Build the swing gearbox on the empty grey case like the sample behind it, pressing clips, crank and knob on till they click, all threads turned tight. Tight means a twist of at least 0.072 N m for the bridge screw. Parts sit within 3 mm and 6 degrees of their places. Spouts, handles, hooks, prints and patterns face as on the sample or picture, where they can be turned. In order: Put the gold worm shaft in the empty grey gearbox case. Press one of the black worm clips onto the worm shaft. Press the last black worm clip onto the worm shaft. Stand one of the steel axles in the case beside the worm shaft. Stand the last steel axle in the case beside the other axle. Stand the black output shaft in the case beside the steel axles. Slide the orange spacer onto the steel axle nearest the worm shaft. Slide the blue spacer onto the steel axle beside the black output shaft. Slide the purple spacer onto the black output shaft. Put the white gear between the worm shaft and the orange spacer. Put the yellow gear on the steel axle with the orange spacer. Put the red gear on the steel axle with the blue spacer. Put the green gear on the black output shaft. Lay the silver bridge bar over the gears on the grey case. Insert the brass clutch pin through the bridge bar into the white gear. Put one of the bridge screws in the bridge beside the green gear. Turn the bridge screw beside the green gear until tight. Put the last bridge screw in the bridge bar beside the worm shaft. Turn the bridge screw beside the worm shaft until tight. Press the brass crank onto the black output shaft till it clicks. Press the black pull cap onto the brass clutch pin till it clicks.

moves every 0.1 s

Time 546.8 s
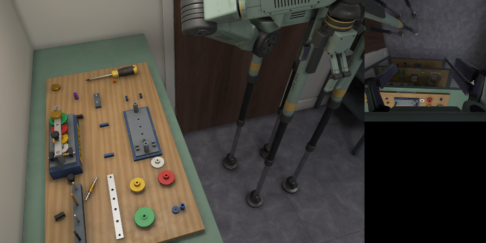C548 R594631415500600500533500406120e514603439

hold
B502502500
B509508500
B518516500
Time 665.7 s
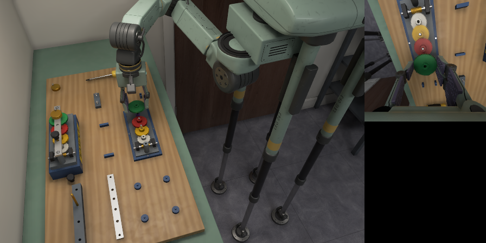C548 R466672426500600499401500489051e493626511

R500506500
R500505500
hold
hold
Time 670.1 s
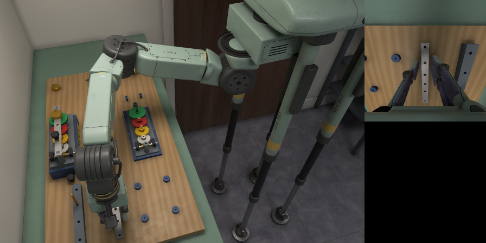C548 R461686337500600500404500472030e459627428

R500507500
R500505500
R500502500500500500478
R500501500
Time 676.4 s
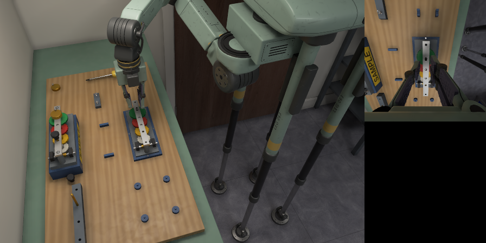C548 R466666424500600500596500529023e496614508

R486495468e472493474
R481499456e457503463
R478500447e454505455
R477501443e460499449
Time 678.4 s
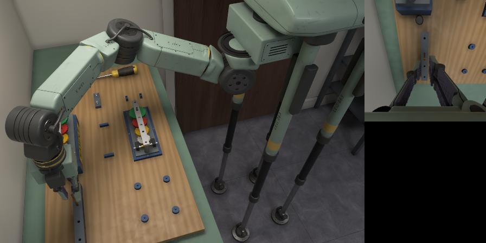C548 R434667344500600500596500529018e462616430

R499504501
R498508501
R498513500
R499514500
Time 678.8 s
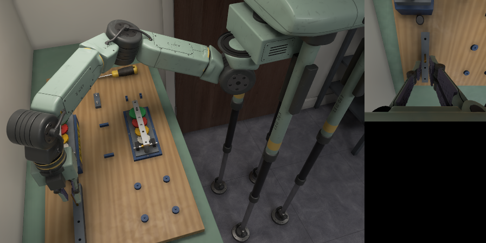C548 R434670344500600500596500529018e461618430

R500512500
R500507500
R500503500
R500501500499500501482
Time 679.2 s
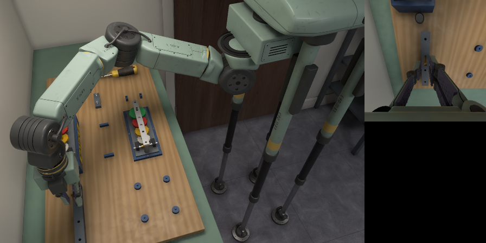C548 R434673344500600500596500529018e461619430

hold
R499500500500500500500
hold
hold
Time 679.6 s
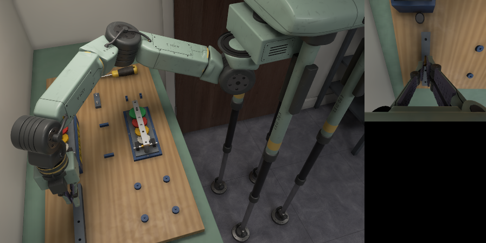C548 R433673345500600500596500529005e461619431

hold
hold
hold
R500497500
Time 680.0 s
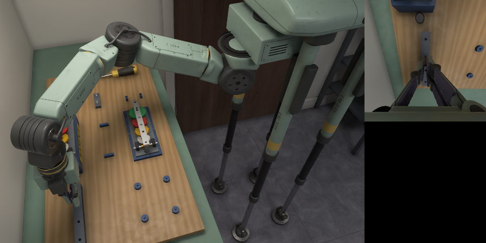C548 R434673345500600500596500529005e461619431

R500491500
R500480500
R501468500
R502465502500498500500
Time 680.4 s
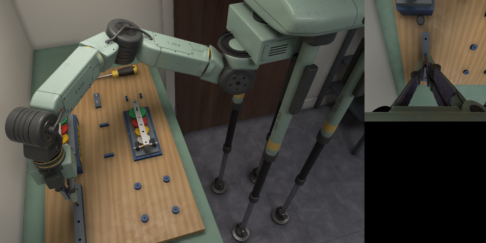C548 R433668345500600500596500529005e462616430

R505470507500494500500
R510480515500489500500e501494515
R517490524500482500500
R523498533500474500500
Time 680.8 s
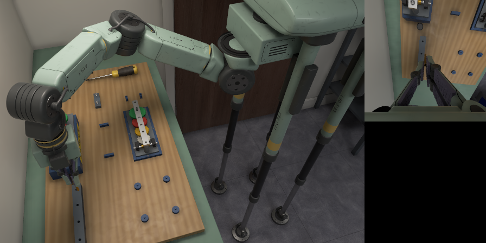C548 R438656350499600499590501544004e463612436

R529500542501468500500
R532500546501464499500
R534501548501463499500
R534501548501463499500
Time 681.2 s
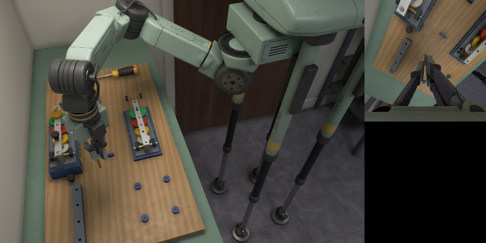C548 R450657369498600499558502581004e464613457

R534501548501462499500e506517547
R533500548501463499500e506521543
R534501548501463499500e510519543
R532500545501465499500e517507542
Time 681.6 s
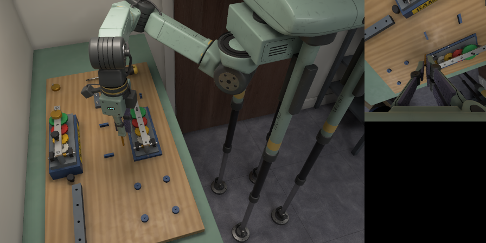C548 R464657389498600499509501600004e467620477

R528501539501469499500e520502537
R520502529501477499500e520496529
R514506519501484499500e515497520
R508505510501492499500e507499510
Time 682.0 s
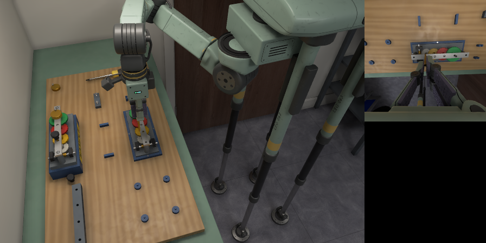C548 R473658402499600499474500597004e475620490

R503504504e502501504
hold
hold
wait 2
R501500499
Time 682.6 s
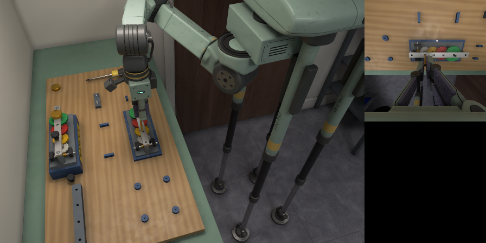C548 R474659403500600500472500596004e476620491

R501502499
R501504499
R501505500500500499500
R500506500
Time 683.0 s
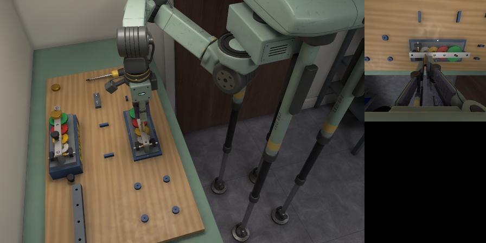C548 R474660403500600500472500596004e475620491

R500506500
R500506500
R500506500
R500506500
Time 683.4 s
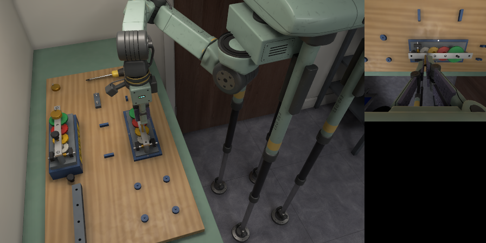C548 R474663403500600500472500596004e475622491

R500506500
R500506500
R500506500
R500505500
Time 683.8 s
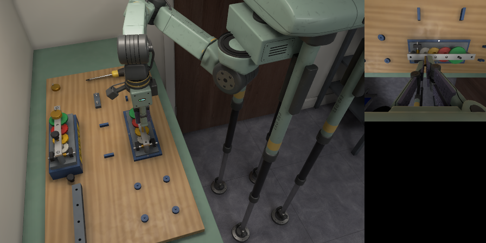C548 R474665403500600500472500596004e475623491

R500505500
R500506500
R500506500
R500506500
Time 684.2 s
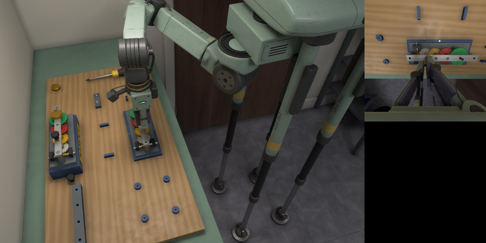C548 R474668403500600500472500596004e475624492

R500506500
R500506500
R500506500
R500505500
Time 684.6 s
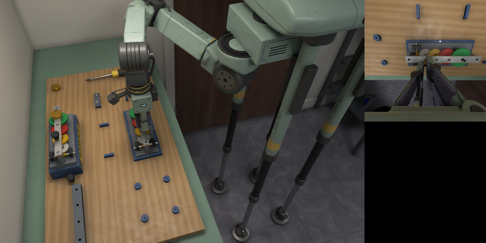C548 R474670403500600500472500596004e474625492

R500505500
R500506500
R500507500
R500505500
